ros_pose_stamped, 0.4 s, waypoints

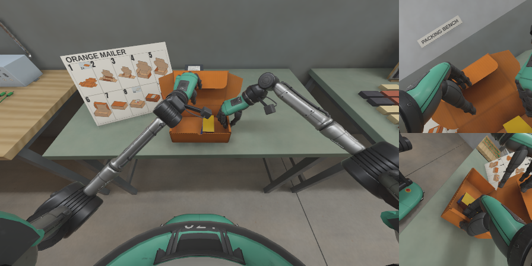R 491 -121 901, 0 0 -100, 0 100 0, 4, tips 16 35 124, 21 53 125, 4 54 125, -12 53 122, -27 87 110. L 577 8 1025, 69 -25 -67, -66 15 -74, 47, tips 9 10 123, 24 -51 125, 3 -54 126, -13 -52 123, -27 -47 109. Base. Head 0 48. Camera 112 0 1337, 61 0 -79, 0 -100 0
right_pose: {position: {x: 0.4907, y: -0.1210, z: 0.9005}, orientation: {x: -0.002, y: 1.000, z: 0.002, w: 0.000}}
right_gripper: {position: 0.0036}
right_thumb: {thumb_x: 0.0156, thumb_y: 0.0347, thumb_z: 0.1237}
right_index: {index_x: 0.0213, index_y: 0.0531, index_z: 0.1251}
right_middle: {middle_x: 0.0036, middle_y: 0.0535, middle_z: 0.1251}
right_ring: {ring_x: -0.0119, ring_y: 0.0533, ring_z: 0.1216}
right_little: {little_x: -0.0274, little_y: 0.0872, little_z: 0.1098}
left_pose: {position: {x: 0.5767, y: 0.0076, z: 1.0250}, orientation: {x: -0.556, y: 0.726, z: -0.340, w: 0.218}}
left_gripper: {position: 0.0473}
left_thumb: {thumb_x: 0.0088, thumb_y: 0.0099, thumb_z: 0.1231}
left_index: {index_x: 0.0237, index_y: -0.0511, index_z: 0.1252}
left_middle: {middle_x: 0.0032, middle_y: -0.0537, middle_z: 0.1257}
left_ring: {ring_x: -0.0131, ring_y: -0.0520, ring_z: 0.1225}
left_little: {little_x: -0.0268, little_y: -0.0474, little_z: 0.1086}
base: {forward: 0.0000, left: 0.0000, turn_left: 0.000}
head: {pan: -0.001, tilt: 0.837}

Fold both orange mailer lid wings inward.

right_pose: {position: {x: 0.4910, y: -0.1213, z: 0.9004}, orientation: {x: 0.000, y: 1.000, z: 0.002, w: 0.000}}
right_gripper: {position: 0.0000}
right_thumb: {thumb_x: 0.0170, thumb_y: 0.0502, thumb_z: 0.1172}
right_index: {index_x: 0.0208, index_y: 0.0441, index_z: 0.1211}
right_middle: {middle_x: 0.0041, middle_y: 0.0495, middle_z: 0.1231}
right_ring: {ring_x: -0.0119, ring_y: 0.0499, ring_z: 0.1200}
right_little: {little_x: -0.0271, little_y: 0.0881, little_z: 0.1099}
left_pose: {position: {x: 0.5656, y: 0.0106, z: 1.0305}, orientation: {x: -0.557, y: 0.726, z: -0.340, w: 0.215}}
left_gripper: {position: 0.0468}
left_thumb: {thumb_x: 0.0138, thumb_y: -0.0091, thumb_z: 0.1251}
left_index: {index_x: 0.0227, index_y: -0.0706, index_z: 0.1262}
left_middle: {middle_x: 0.0037, middle_y: -0.0732, middle_z: 0.1258}
left_ring: {ring_x: -0.0140, ring_y: -0.0755, ring_z: 0.1218}
left_little: {little_x: -0.0293, little_y: -0.0680, little_z: 0.1101}
